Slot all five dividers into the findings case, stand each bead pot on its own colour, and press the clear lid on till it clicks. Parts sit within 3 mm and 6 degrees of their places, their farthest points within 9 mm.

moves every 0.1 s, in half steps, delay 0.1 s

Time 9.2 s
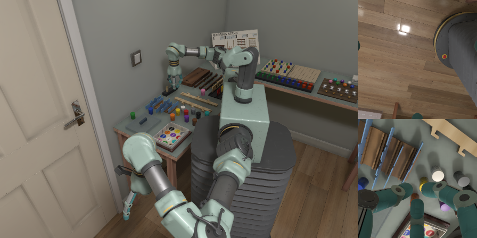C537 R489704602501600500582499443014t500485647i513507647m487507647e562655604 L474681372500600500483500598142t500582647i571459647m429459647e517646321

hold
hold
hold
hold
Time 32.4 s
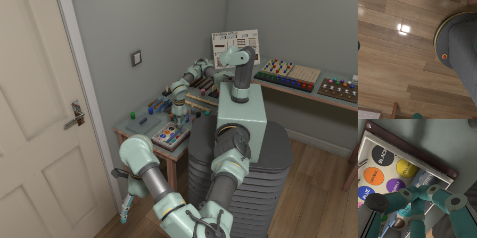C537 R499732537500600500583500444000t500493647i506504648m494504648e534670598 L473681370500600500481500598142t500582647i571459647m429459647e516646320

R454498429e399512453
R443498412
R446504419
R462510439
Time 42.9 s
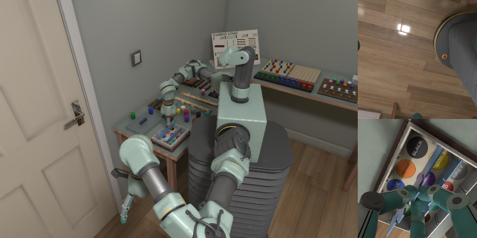C537 R484729535501600503582501442000t500491646i506504646m494504646e522670593 L473681370500600500481500598142t500582647i571459647m429459647e516646320

R501502498496500502500
R502504501495500504500
R504506505495500504500
R504506505
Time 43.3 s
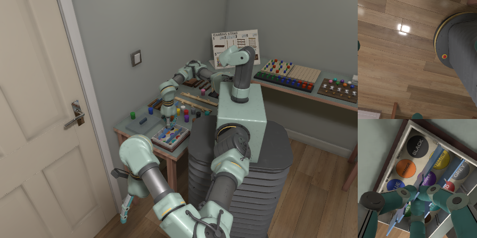C537 R484730535501600502582501442000t500491646i506504646m494504646e522670593 L473681370500600500481500598142t500582647i571459647m429459647e516646320

R505504503
hold
hold
hold
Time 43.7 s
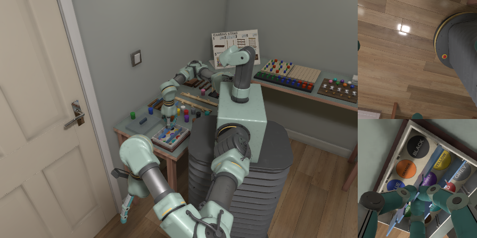C537 R484731535499600501582501442000t500491646i506504646m494504646e524671594 L473681370500600500481500598142t500582647i571459647m429459647e516646320

R503502502498500499500
R503500502497500501500
R503502502
R503506502t500516490i489489491
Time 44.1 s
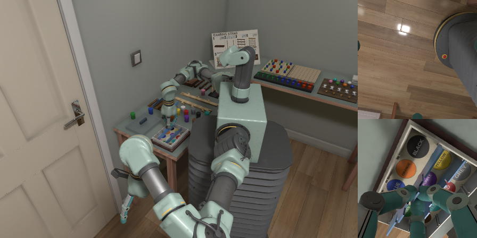C537 R484731535499600500582501442000t500491646i506504646m494504646e524671594 L473681370500600500481500598142t500582647i571459647m429459647e516646320

R503510502
R503514502
hold
hold
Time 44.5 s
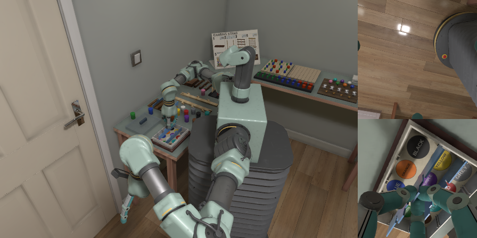C537 R484731536499600499582501442000t500491646i506504646m494504645e525671594 L473681370500600500481500598142t500582647i571459647m429459647e516646320

R502510501t500516491m512489491
hold
hold
R502498501500500500500
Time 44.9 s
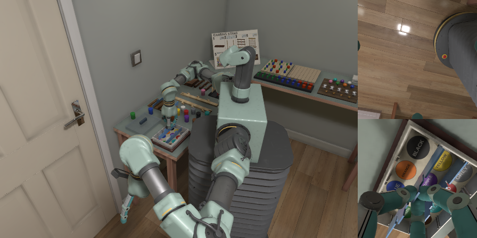C537 R484732536499600500582501442000t500491646i506504646m494504645e525672594 L473681370500600500481500598142t500582647i571459647m429459647e516646320

hold
hold
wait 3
R501496498504500498500
R501494496509500497500
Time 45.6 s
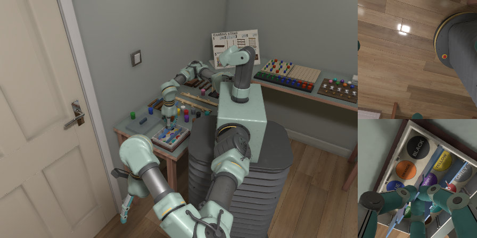C537 R484732536499600499582501442000t500491646i506504646m494504645e525671594 L473681370500600500481500598142t500582647i571459647m429459647e516646320

hold
hold
R503498499499500502500t500517490i489488492m511488491
R503502502496500502500
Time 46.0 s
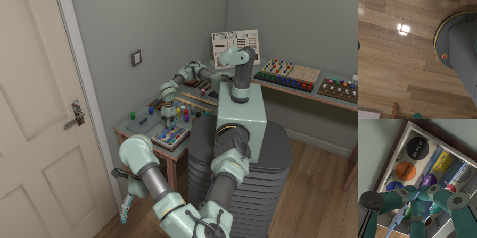C537 R484731535500600503582502442000t500491646i506504646m494504645e522671593 L473681370500600500481500598142t500582647i571459647m429459647e516646320

R505504503
R503504502
R503504502
hold
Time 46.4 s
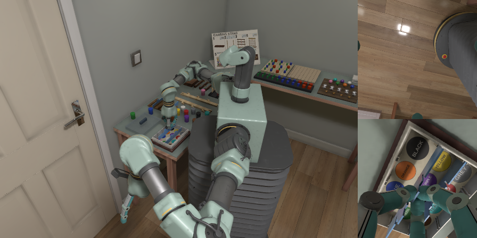C537 R484732535499600502582502442000t500491646i506503646m494504645e523671593 L473681370500600500481500598142t500582647i571459647m429459647e516646320

hold
R503500502t500509495i495494496m506494496
R503498502t500499500i499500500m501500500
R503496502t500498500i501501500m499501500
Rt500498500i502501500m498501500
R502498501t500497500i504501500m497501500
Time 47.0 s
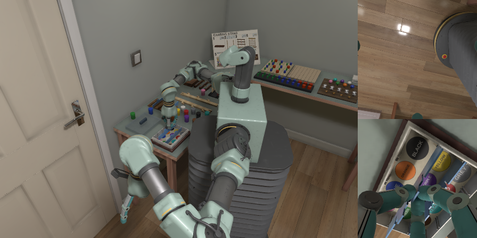C537 R484731535499600502582501442003t500489646i507505647m493505646e523671593 L473681370500600500481500598142t500582647i571459647m429459647e516646320

Rt500492500i509504500m492504500
R503490499t500484500i517509500m484509500
R503484499t500478500i521512500m479512500
R503478499t500474500i524514500m476513501
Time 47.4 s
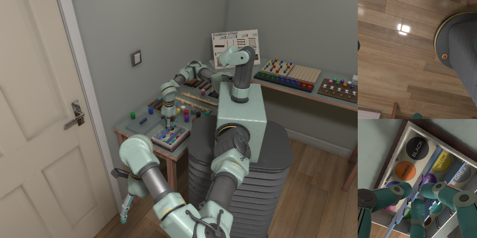C537 R484731536500600502582501442019t500480646i514508646m486509646e523671593 L473681370500600500481500598142t500582647i571459647m429459647e516646320

R502476501t500473500i524514500m475514501
R499476502t500473500i525514500m475514500
R494478501i518511500m481511500
R490486501498498499500
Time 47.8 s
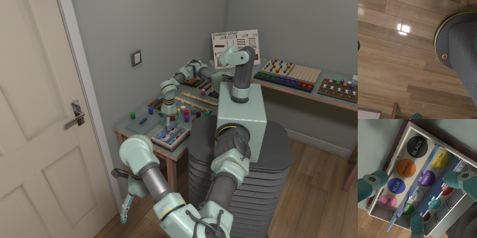C537 R484728536499600502582501442093t500444647i546527647m454527647e523669593 L473681370500600500481500598142t500582647i571459647m429459647e516646320

R486492500
R480496501
R480496501
R480498501
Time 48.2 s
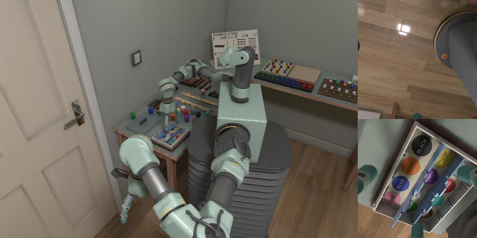C537 R482726536500600501582500443108t500438647i553531647m446531647e521668593 L473681370500600500481500598142t500582647i571459647m429459647e516646320

R480498501
R479498503497498501500
R477498502
R480498501
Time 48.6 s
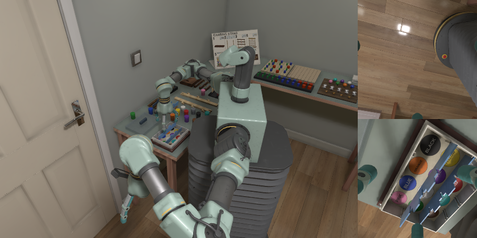C537 R478726536500600500582500443108t500438647i553531647m446531647e520668592 L473681370500600500481500598142t500582647i571459647m429459647e516646320

R481498499
hold
R493498500
R499498502
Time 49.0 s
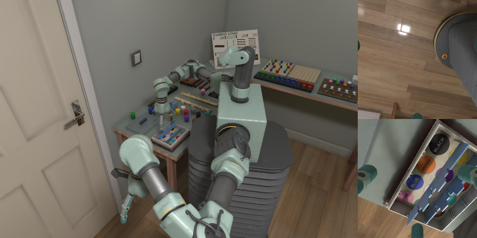C537 R475726536500600500583500444108t500438647i553531647m446531647e518668591 L473681370500600500481500598142t500582647i571459647m429459647e516646320

hold
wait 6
R502502501
R502508501
hold
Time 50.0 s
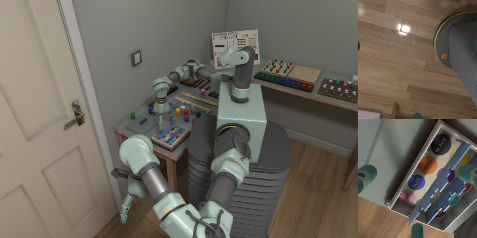C537 R475727536500600500583500444108t500438647i553531647m446531647e518669591 L473681370500600500481500598142t500582647i571459647m429459647e516646320

hold
R503500499
hold
hold
hold
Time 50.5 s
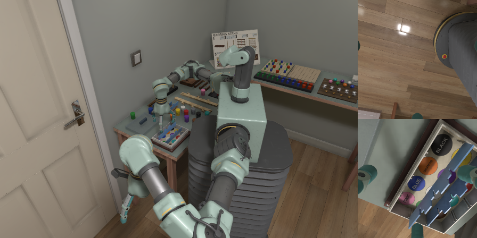C537 R475728536500600500583500444108t500438647i553531647m446531647e518669591 L473681370500600500481500598142t500582647i571459647m429459647e516646320

R502500501
R502504501
R502508501
R503510502
R503512502
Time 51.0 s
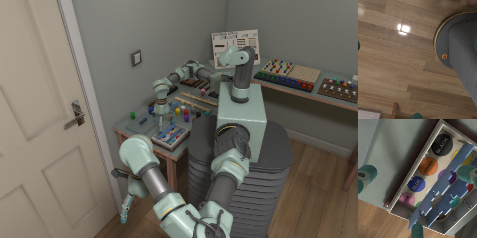C537 R475729536500600500583500444108t500438647i553531647m446531647e518670591 L473681370500600500481500598142t500582647i571459647m429459647e516646320

R502512501
R502514501
R502512501
R502516501
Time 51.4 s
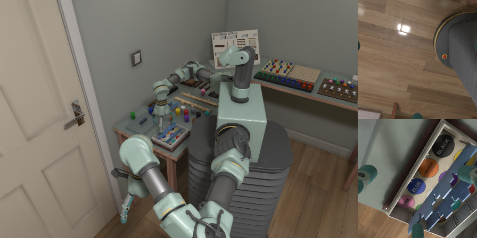C537 R475731536500600499583500444108t500438647i553531647m447531646e519671591 L473681370500600500481500598142t500582647i571459647m429459647e516646320

R502520501
R502522501
R502526501m499499500
R503528502
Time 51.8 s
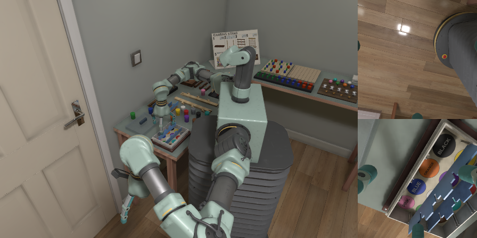C537 R474731536500600499583499444108t500438647i554532646m447532646e519671591 L473681370500600501481499598142t500582647i571459647m429459647e516646320

R503530502i500499501
R503528502
R503528502
R503528502m498498501
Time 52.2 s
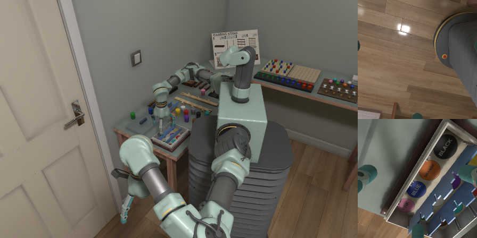C537 R474734536501600499583499444108t500438647i554531646m447532646e519673591 L473681370500600501481500598142t500582647i571459647m429459647e516646320

R503530502
Rm498498502
R503522502
hold
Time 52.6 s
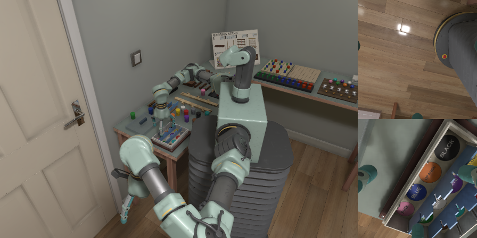C537 R474736536501600499583499444108t500438647i554531646m447531646e519674590 L473681370500600501481499598142t500582647i571459647m429459647e516646320

hold
Rm497498501
Ri500498501
R503506502t500506500i494496501m503497500
R503484502t500512500i489493500m508494499
R502464516
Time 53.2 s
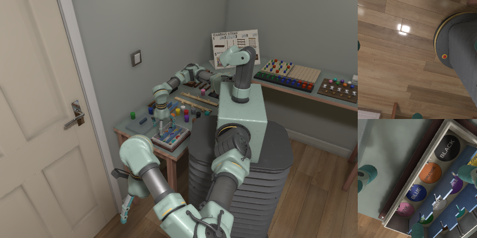C537 R474736536501600499583498444107t500439647i553531646m447531647e519674590 L473681370500600501481500598142t500582647i571459647m429459647e516646320

R493452553t500508500i490494500m510495500
R486452597502498501500t500504500i489494500m511494500
R480468631t500503500i490494500m511494500
R477482650t500504500i490494500m510494500
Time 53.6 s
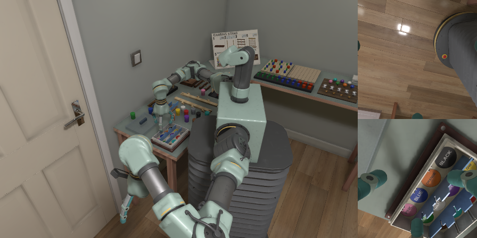C537 R473731542500600500583500444081t500451647i541524647m458524647e522670593 L473681370500600500481500598142t500582647i571459647m429459647e516646320

R475492656500498500500t500511500i490494500m510494500
R476496659t500512500i490494500m510494500
R474496658502496501500t500512500i490494500m511494500
R476496659t500512500i490494500m511494500
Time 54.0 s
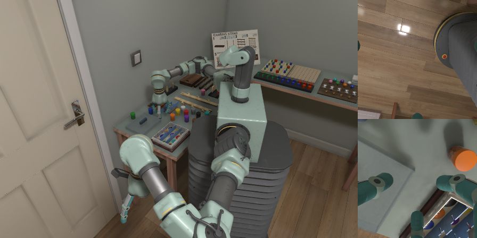C537 R469729570501600499584499445052t500462647i527516647m471516647e534665598 L473681370500600500481500598142t500582647i571459647m429459647e516646320

R476496659t500512500i489494500m511494500
R476496659502498501500t500512500i490494500m511494500
R477498655t500513500i495497500m505497500
R479502640502496501500t500506500i496498500m505497500
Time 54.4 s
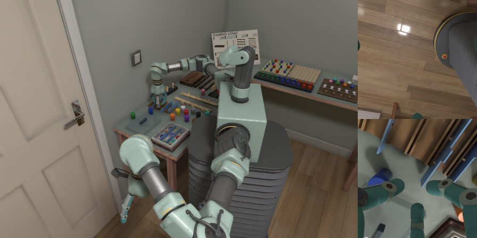C537 R464729596501600500584499446024t500477647i516509647m484509647e534664599 L473681370500600500481500598142t500582647i571459647m429459647e516646320

R484510607t500506500
R490516573t500503499i495497498m505497498
R495514537t500501500i499500500m501500500
Rt500501500
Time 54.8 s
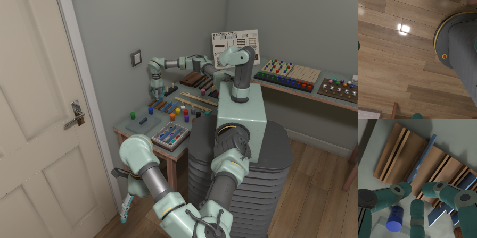C537 R462730612500600500585499448015t500484647i513507647m487507647e530664597 L473681371500600500481500598142t500582647i571459647m429459647e516646320

hold
Rm499500500
hold
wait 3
R502496497
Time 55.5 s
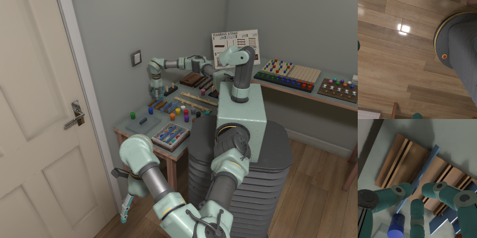C537 R462732614500600500585500448014t500485647i513508647m487507647e530665597 L473681370500600500481500598142t500582647i571459647m429459647e516646320

hold
R502496497
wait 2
R503506499
R503514499
R503522499
